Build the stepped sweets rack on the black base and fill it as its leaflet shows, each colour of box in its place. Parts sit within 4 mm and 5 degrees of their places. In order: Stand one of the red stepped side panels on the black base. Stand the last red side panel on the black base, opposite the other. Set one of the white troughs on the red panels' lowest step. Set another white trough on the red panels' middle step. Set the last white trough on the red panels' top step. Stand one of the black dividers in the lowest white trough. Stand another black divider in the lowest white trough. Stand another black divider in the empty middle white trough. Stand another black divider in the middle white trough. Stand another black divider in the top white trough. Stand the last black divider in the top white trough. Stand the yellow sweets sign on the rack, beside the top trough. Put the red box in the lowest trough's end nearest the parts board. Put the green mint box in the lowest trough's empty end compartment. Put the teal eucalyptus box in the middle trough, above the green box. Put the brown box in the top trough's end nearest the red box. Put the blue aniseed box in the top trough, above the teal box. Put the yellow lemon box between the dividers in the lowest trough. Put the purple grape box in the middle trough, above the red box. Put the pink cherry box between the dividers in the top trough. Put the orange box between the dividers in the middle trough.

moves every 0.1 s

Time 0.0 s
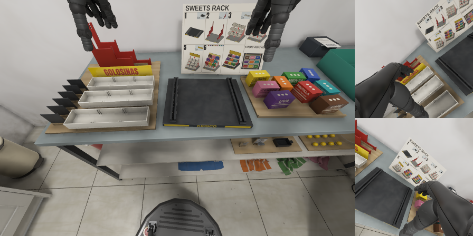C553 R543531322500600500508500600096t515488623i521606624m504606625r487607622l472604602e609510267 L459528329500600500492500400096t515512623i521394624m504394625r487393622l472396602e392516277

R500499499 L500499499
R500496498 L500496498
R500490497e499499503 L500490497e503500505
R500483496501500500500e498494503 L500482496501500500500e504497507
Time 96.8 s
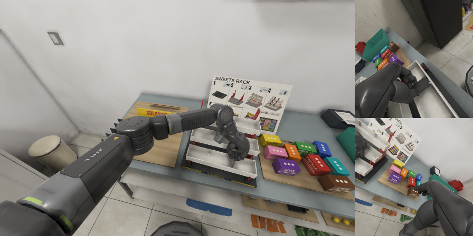C543 R624581261500600500537500593096t515488623i521606624m504606625r487607622l472604602e611566168 L561628325497600496408498539000t517458623i521444623m505446621r490460566l479461559e469577313

Lt500506500i499497500m500496500
Lt501504499m501496500
Li499497500
Lt500507500i500497500m500496500
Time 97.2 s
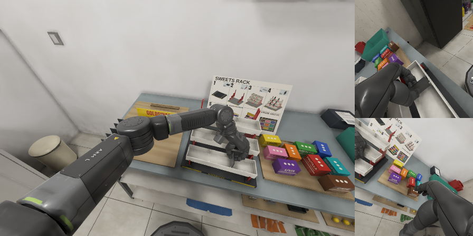C543 R624581261500600500537500593096t515488623i521606624m504606625r487607622l472604602e611566168 L561628325497600496408498539005t518462622i520441623m506442621r490460566l479461559e469577312

Lt499507501i501497500m500495501
Lt498505501i501497500m499495501
Li501497500m500495501
Li500497500
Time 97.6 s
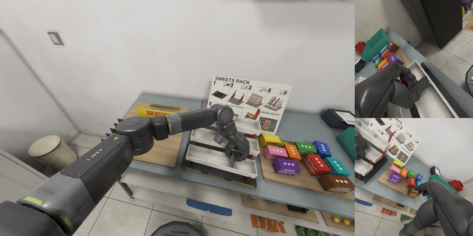C543 R624581261500600500537500593096t515488623i521606624m504606625r487607622l472604602e611566168 L561628325497600496408498539017t516468623i521437623m505435622r490460566l479461559e469577312

Li500497499
hold
hold
hold
hold
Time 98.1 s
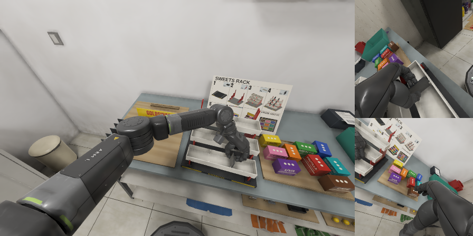C543 R624581261500600500537500593096t515488623i521606624m504606625r487607622l472604602e611566168 L561628325497600496408498539018t516468623i521435622m505434622r490460566l479461559e469577312

L499488502t499500501i503497503m501500503e501490503
L499474502i503503503e500481505
L497457503m501501502e497468508
L491451504499499500500i500503500m500504500e492465509
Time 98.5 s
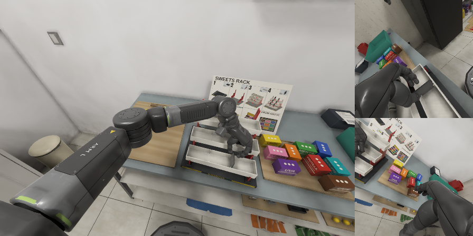C543 R624581260500600500537500593096t515488623i521606624m504606625r487607622l472604602e611566167 L560617325496600496408498539017t515468624i524437625m506435625r490460566l479461559e468570314

L475459511499495500500t500498500m500501500r500499500e474476510
L459474519500489500500t501492498i499502499m500503499r500499499l500500499e460490511
L449490525500485500500t500499500i500500501m500501500r499500500l500500501e447498508
L445499526500482500500t501495498i500503499m500503499r500500499l500500499
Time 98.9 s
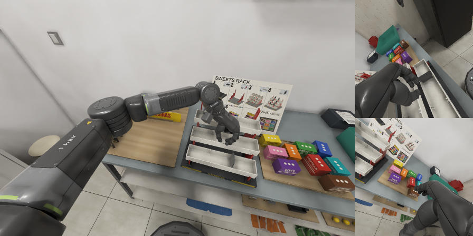C543 R623581260500600500537500593096t515488623i521606624m504606625r487607622l472604602e611566167 L544608332497600496403498524012t515464624i523437625m506438625r490460566l479461559e452564318

L445504525500481501500t500505501i500501501m500501501r500500501l500500501
L446506526500481501500
L447505526501481500500
L445505526501481500500e450497491
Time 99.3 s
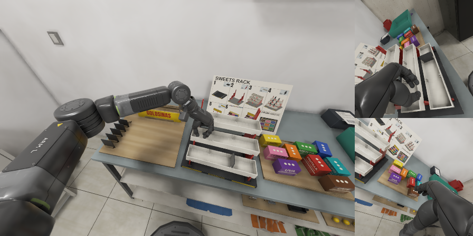C543 R624581260500600500537500593096t515488623i521606624m504606625r487607622l472604602e611566167 L523610342498600496400498498014t515468624i523439626m506438626r490460566l479461560e431565317

L445504525500481500500e453495489
L445505526500481500500
L446506526500481500500
L446505526501481501500
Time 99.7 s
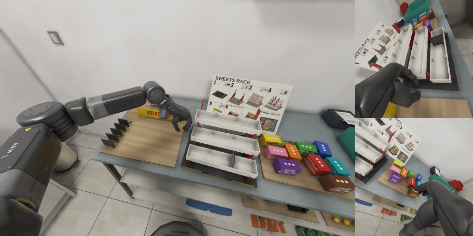C543 R624581260500600500537500593096t515488623i521606624m504606625r487607622l472604602e611566167 L502612351499600496404498472015t515468624i523439626m506438626r490460566l479461560e413564311

L445504526501481501500
L445505526501481500500e467496482
L445505526500481500500
L445505526500481500500
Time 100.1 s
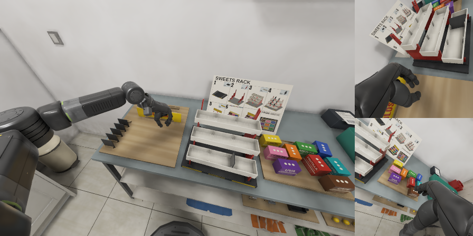C543 R624581260500600500537500593096t515488623i521606624m504606625r487607622l472604602e612566167 L481614361500600497414498448015t515468624i523439626m506438626r490460566l479461560e400563304

L445505526501480501500
L445506526501480501500
L446505526501481500500
L445505527501481500500e484498486
